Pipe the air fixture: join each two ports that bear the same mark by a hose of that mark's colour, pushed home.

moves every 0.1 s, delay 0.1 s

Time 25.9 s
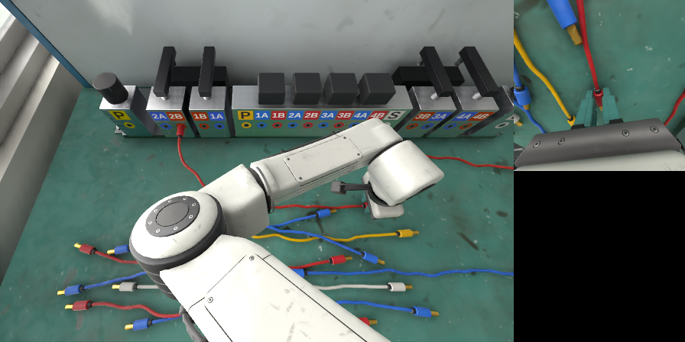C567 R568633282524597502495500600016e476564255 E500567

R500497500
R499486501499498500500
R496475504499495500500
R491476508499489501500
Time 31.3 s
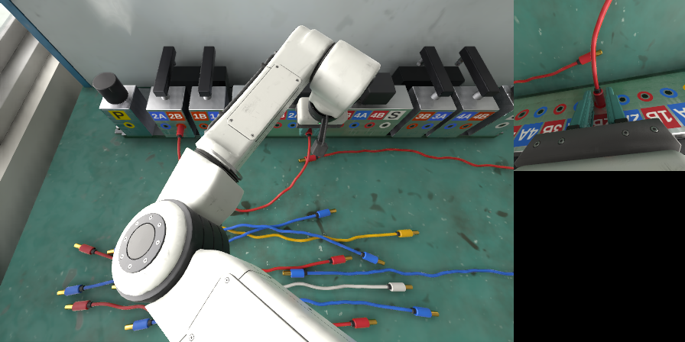C567 R530617327501597524400501500027e474563252 E500567

hold
R501497499500501500503
R503486496e497490503
R507476493499502501500
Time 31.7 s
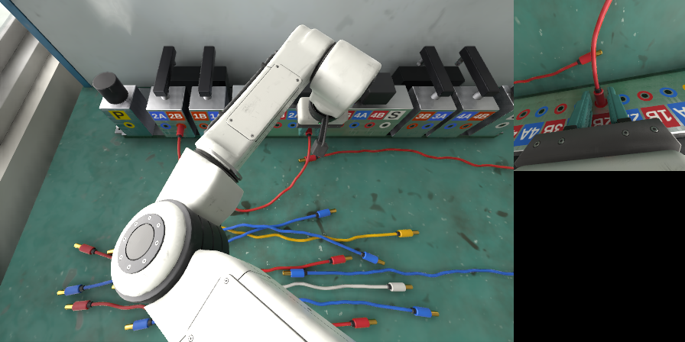C567 R530614327501597524400501501030e473561252 E500567

R524480491499507502500
R544490491498513502500
R555499492498516502500e523497532
R556503492498517502500e528498534
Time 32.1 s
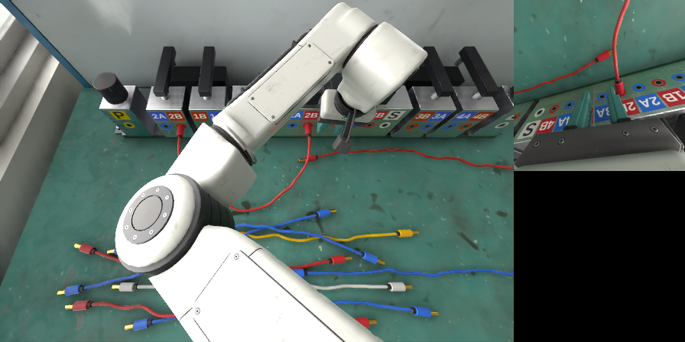C567 R546609323502598522401498516030e478558261 E500567

R556505492497517502500e530500533
R557506492497517502500e533501532
R557506492498517501500e536500531
R557505492498517501500
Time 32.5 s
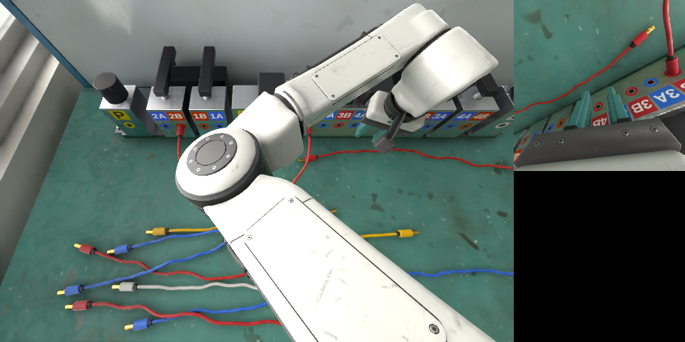C567 R573612319504598517410496543030e492558275 E500567

R557505492498516501500
R557505492499517501500
R557505492499517501500e544499522
R556505493499517500500e546498520
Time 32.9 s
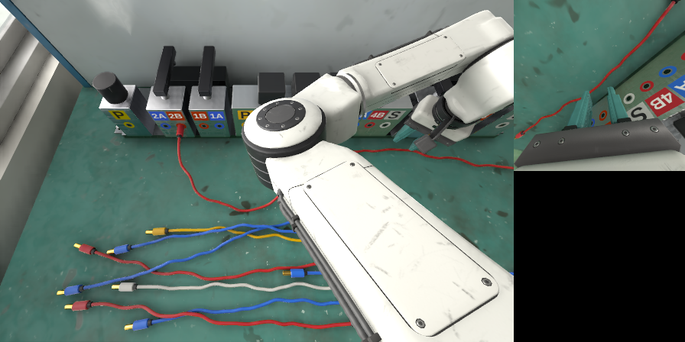C567 R594614317506599514421496562030e511559286 E500567

R556505493499517500500e547497518
R556505492499517500500e549498515
R557504492499517500500e550498512
R557505492499517500500e551498508
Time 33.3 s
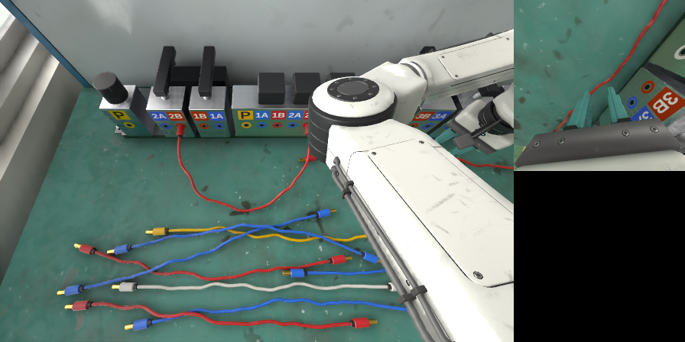C567 R617616314508599510439497579030e531557293 E500567

R557505492499517500500e552497505
R557505492499517499500e552497502
R556505492499517499500e552497499
R556505492499517499500e553496496
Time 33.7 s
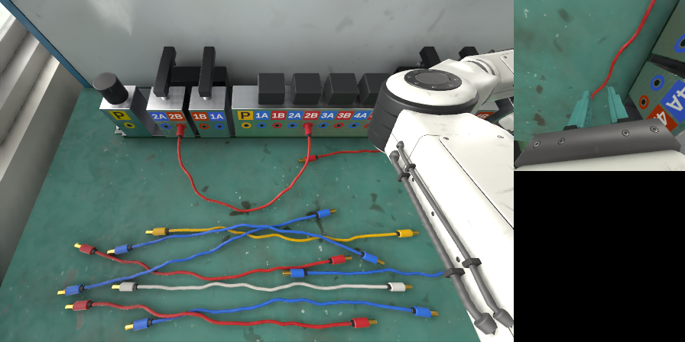C567 R641619310510599506461499592030e554556294 E500567

R556505492500517499500e554496492
R556505493500517498500e555496488
R556505493500517498500e556494484
R554505493500516498500
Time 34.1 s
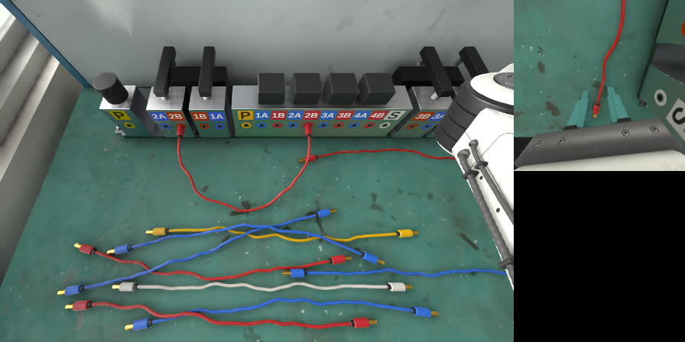C567 R665622307512599502485500599030e577554289 E500567

R544507494500512499500
R530509497500509499500
R515507499
hold
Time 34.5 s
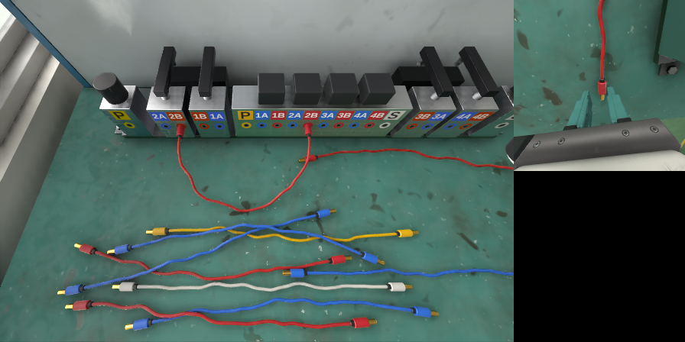C567 R679625305514599499499501600030e593553281 E500567

hold
hold
hold
R500503501500504500500
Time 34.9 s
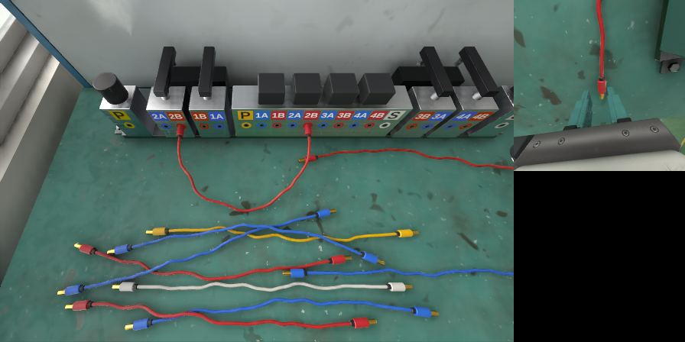C567 R679625305514599500499500600030e593553281 E500567

R499507502500507500500
R499512503500510500500
R499515503501510500500
R500517502501507500500
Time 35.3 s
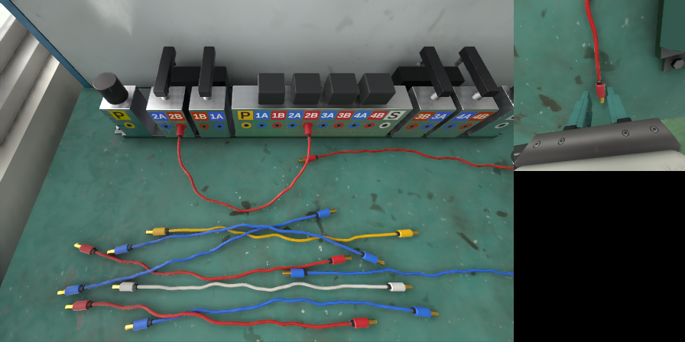C567 R679629306514599498511500599030e595555279 E500567

R500516501500504500500
R499510501
R500503500
hold
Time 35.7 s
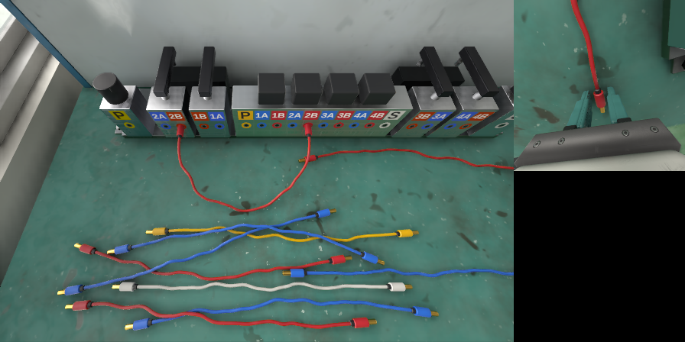C567 R679634307514599498515500599030e596556277 E500567

R500499500501500500470
hold
R500499500500500500500
hold
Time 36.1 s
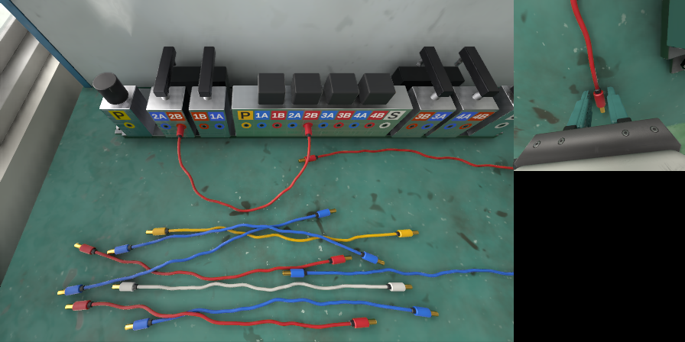C567 R679634307514599498515500599030e596556277 E500567

hold
hold
hold
hold
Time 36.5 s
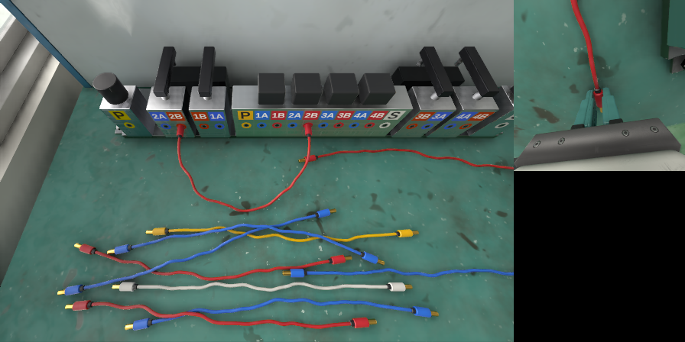C567 R679634307514599498515500599015e596556277 E500567

R500498500
R498487500500498500500
R496476501500495500500
R490476502499490501500
R485483502499485502500e482494514
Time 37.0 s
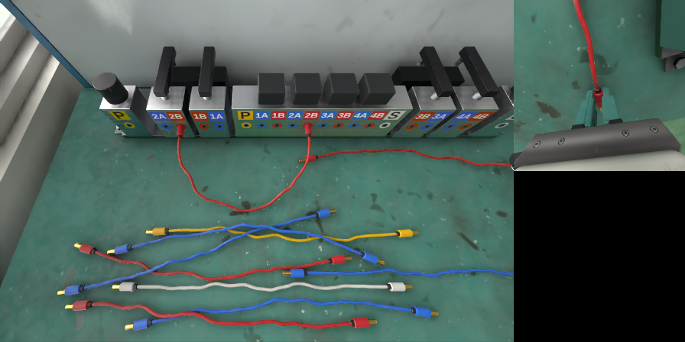C567 R678627307514599499510500600015e592554281 E500567

R482489503499482502500e480496513
R482492503499481501500e481497512
R482494503499481501500e482499510
R482495503500481502500e483500508
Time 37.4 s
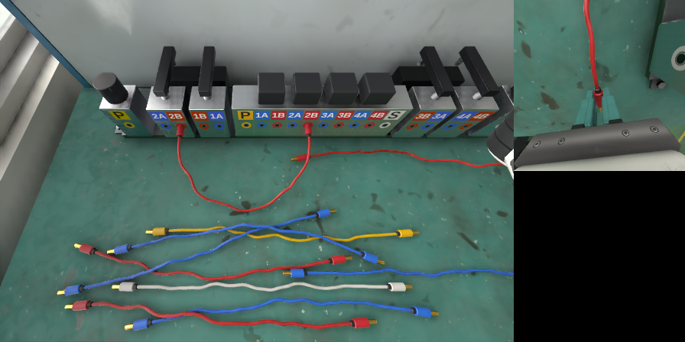C567 R670623308512599501484501599015e584553286 E500567

R482494503500481502500
R482494503500481501500
R482494503499481501500
R482494503500481501500
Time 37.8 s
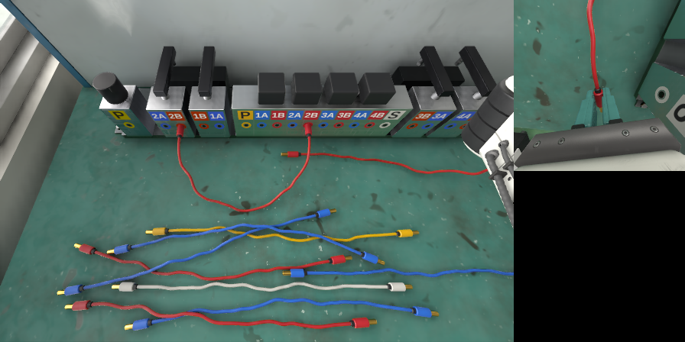C567 R663620310509599504457500590015e576553289 E500567

R483494503500481501500
R482494503500481501500
R482494503500481500500
R482494503500482500500
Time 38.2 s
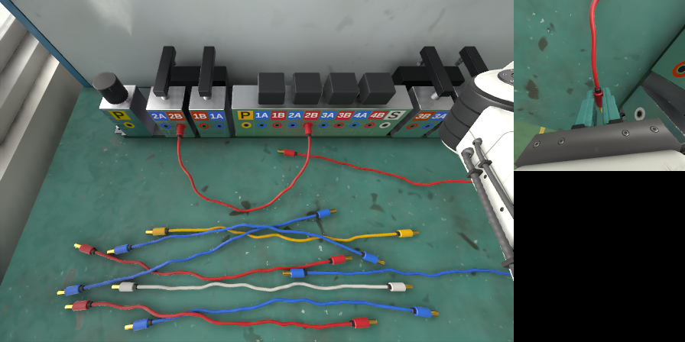C567 R655618311507600506434500575015e569554291 E500567

R482494503501482500500e485498505
R482494503501481500500e485497505
R482494503501481500500
R482494503500481500500
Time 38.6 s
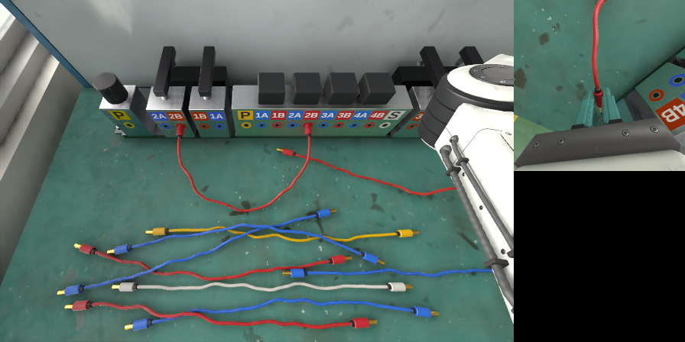C567 R648616312505599509416499554015e562554293 E500567

R483494503500481500500
R483494503501481500500
R482494503502481500500
R482495504501481500500
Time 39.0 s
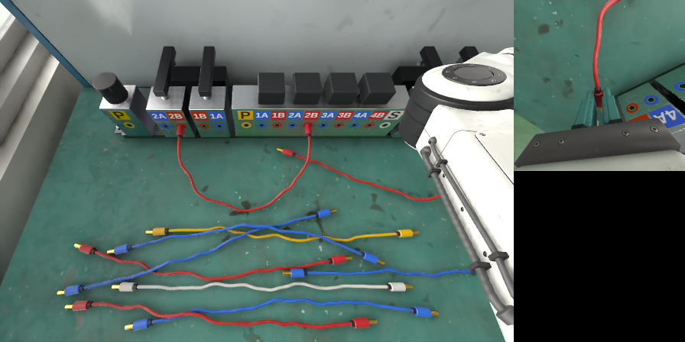C567 R640613314503599511404499529015e556555294 E500567

R483498506501482499500
R484503508501483499500e488502500
R488510511501488500500
R494514513501494500500
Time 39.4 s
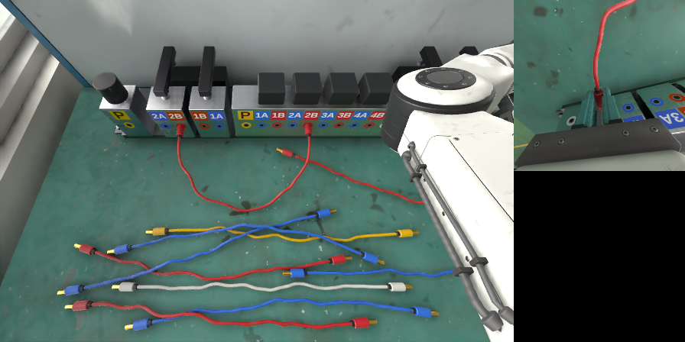C567 R633614317501599514400500504015e551556294 E500567

R498511509
R499504503500499500500
hold
hold
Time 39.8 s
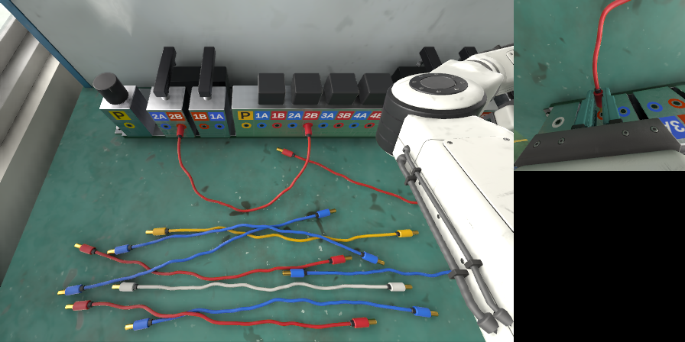C567 R632618320500599514400500500015e552558293 E500567

hold
R501499503
R501498507
R501498509
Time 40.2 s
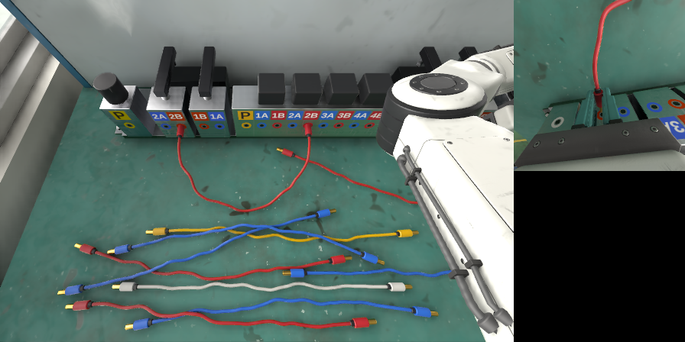C567 R632618321500599514400500500015e552557293 E500567

R501499509
R500500509
R500499510501500499500
R500498512503500499500
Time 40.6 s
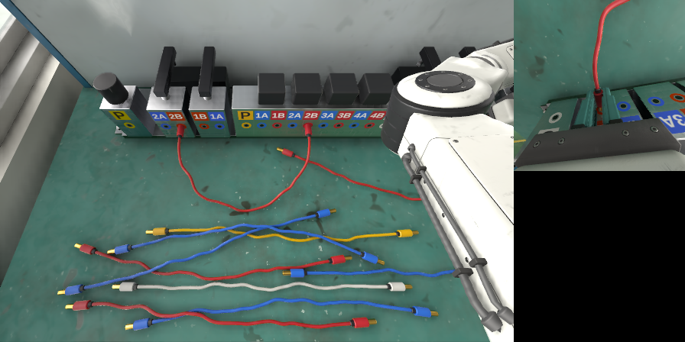C567 R633618324500599513400500500015e553557293 E500567

R500498515505500500500
R501497514505500500500
R501496517506500499500
R501496517506500499500
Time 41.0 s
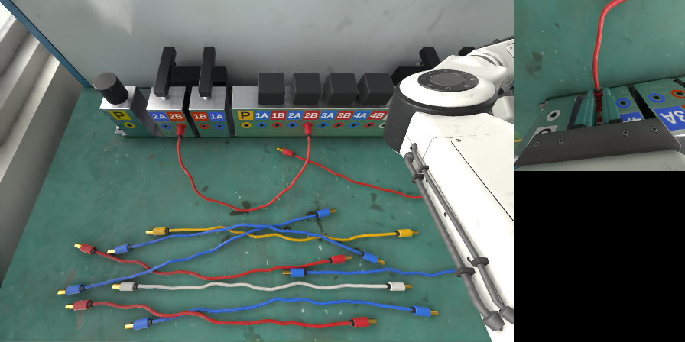C567 R633618326499599514400499500015e554557294 E500567

hold
hold
R501497506502501499500
R500498501500501499512
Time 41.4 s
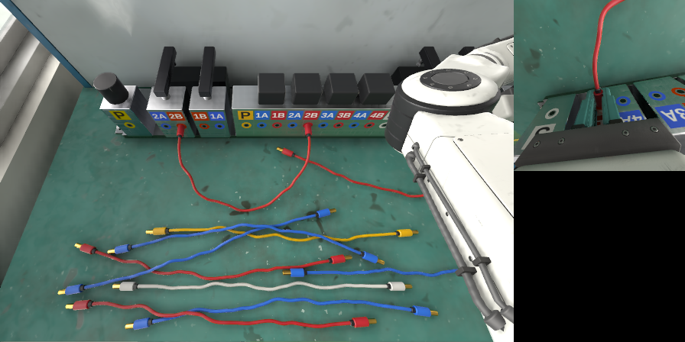C567 R633618327499599515400499500015e554556294 E500567

R500498500500501499500
R500499500
hold
R500498498e498496502
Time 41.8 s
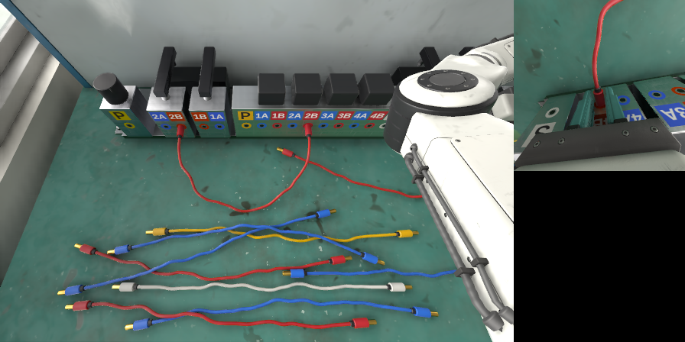C567 R633617327500599514400500500027e554557293 E500567

R498486495500499500503
R494475491499496499500
R484481487499490498500
R473494484498484498500
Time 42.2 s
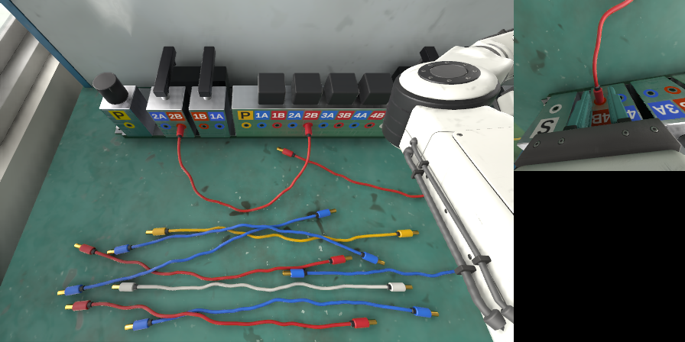C567 R631611324501599514400501496030e549554295 E500567

R468503482498481498500
R467507482497480498500e467515493
R466508483497480498500
R466509483497480498500
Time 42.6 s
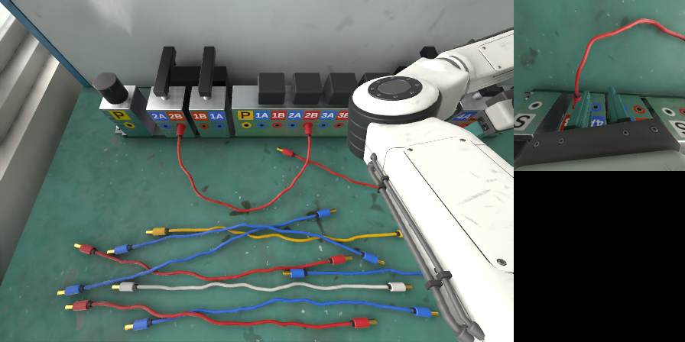C567 R617612317501599511405504469030e535561292 E500567

R467509483498481499500
R468509483498481499500
R467508483497480499500e470516483
R467508483497480499500e470515481
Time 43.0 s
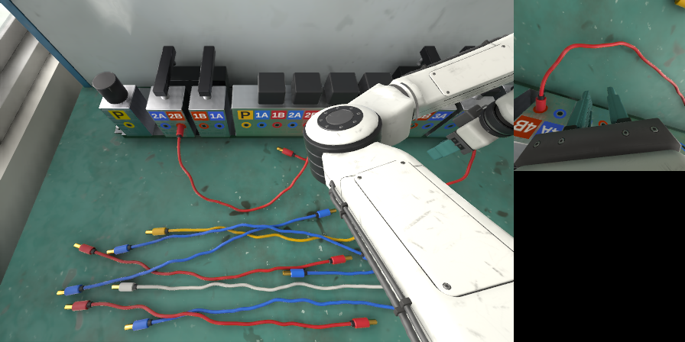C567 R603616310501600508418505443030e522569285 E500567

R467508483497480499500e470512481
R467509483498480499500e468505484
R467509483498480500500e468504483
R467508483497481500500e469502482
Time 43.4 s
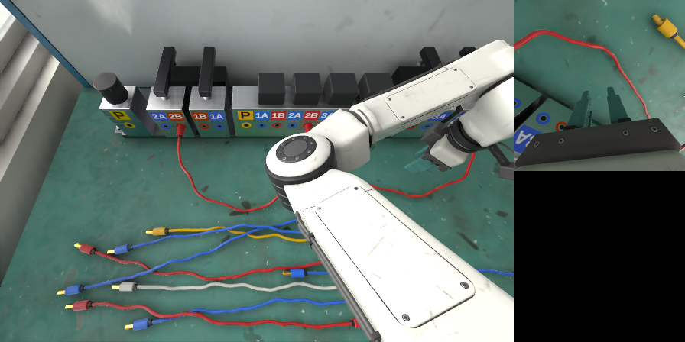C567 R589619303501600505438504422030e508572277 E500567

R467508483497481500500e469500481
R468508484497481500500e471502479
R475510487498485500500
R482511491499489500500
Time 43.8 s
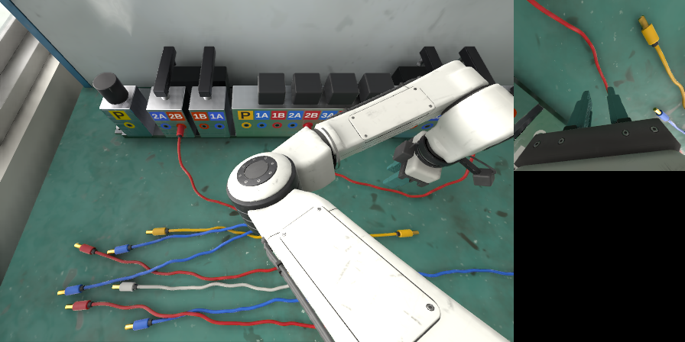C567 R576623296500600501462501408030e497574268 E500567

R490508495499494500500
hold
hold
hold
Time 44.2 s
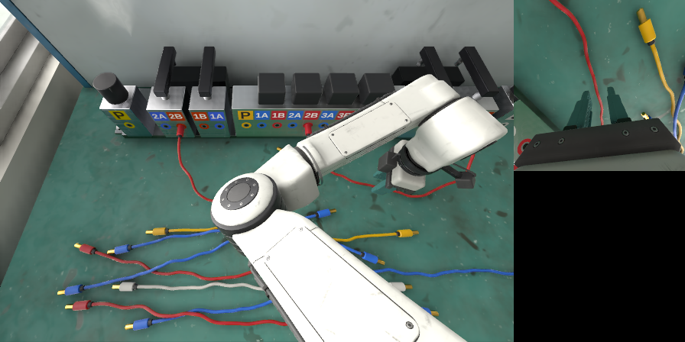C567 R572626294500600500469500405030e495576265 E500567

R503504500500503500494
R506510500500505500500
R507515500500505500500
R506516500500504500500
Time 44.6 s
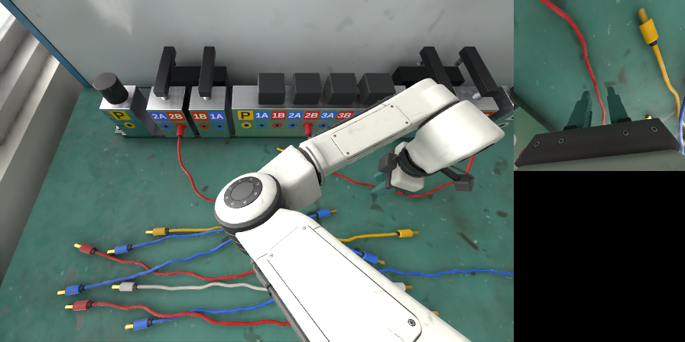C567 R574630294500600500464500407030e497577265 E500567

R503514500
R501512500
hold
R500502500
